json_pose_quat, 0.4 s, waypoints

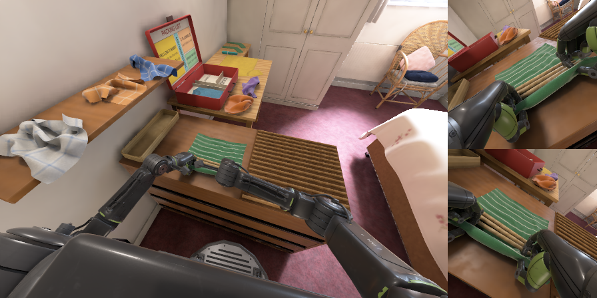R 434 98 715, -2 17 -98, 100 -5 -3, 2, tips 18 34 107, 19 56 108, 6 45 63, -10 43 56, -22 42 51. L 446 244 699, 6 -19 -98, -98 16 -9, 1, tips 17 -35 107, 18 -59 109, 7 -43 70, -10 -41 63, -21 -39 57. Base. Head 12 50. Camera 97 18 1314, 63 13 -77, 21 -98 0
{"right": {"position": [0.434, 0.098, 0.715], "rotation": [0.069, -0.724, -0.685, -0.054], "gripper": 0.002, "thumb": [0.018, 0.034, 0.107], "index": [0.019, 0.056, 0.108], "middle": [0.006, 0.045, 0.063], "ring": [-0.010, 0.043, 0.056], "little": [-0.022, 0.042, 0.051]}, "left": {"position": [0.446, 0.244, 0.699], "rotation": [0.037, 0.643, -0.759, 0.092], "gripper": 0.001, "thumb": [0.017, -0.035, 0.107], "index": [0.018, -0.059, 0.109], "middle": [0.007, -0.043, 0.070], "ring": [-0.010, -0.041, 0.063], "little": [-0.021, -0.039, 0.057]}, "base": [0.000, 0.000, 0.000], "head": [0.208, 0.872]}

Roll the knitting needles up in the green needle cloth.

{"right": {"position": [0.433, 0.101, 0.716], "gripper": 0.000, "thumb": [0.018, 0.039, 0.104], "index": [0.019, 0.052, 0.106], "ring": [-0.011, 0.043, 0.056], "little": [-0.021, 0.041, 0.051]}, "left": {"position": [0.450, 0.243, 0.711], "rotation": [0.055, 0.646, -0.758, 0.072], "gripper": 0.000, "thumb": [0.018, -0.041, 0.104], "index": [0.019, -0.053, 0.106], "middle": [0.007, -0.044, 0.064], "ring": [-0.010, -0.041, 0.059], "little": [-0.021, -0.040, 0.053]}, "head": [0.206, 0.872]}
